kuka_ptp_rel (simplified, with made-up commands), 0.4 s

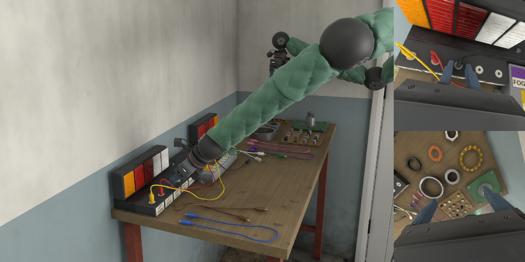R joints 50 6 -36 79 34 -116 39, 888 5 255, 0 0 -100, 0 -100 0, 110. L joints 43 84 -82 81 27 -14 77, 667 903 61, 66 27 -71, 39 -92 1, 28. Torso joints 900. Camera -274 1626 604, 71 -64 -30, -67 -74 -3

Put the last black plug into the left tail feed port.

R: PTP_REL {A1 0.06, A2 -0.03, A3 -0.01, A4 -0.20, A5 0.01, A6 0.07, A7 -0.07}
L: PTP_REL {A1 1.99, A2 7.69, A3 1.45, A4 10.59, A5 15.17, A6 -3.22, A7 -8.42}
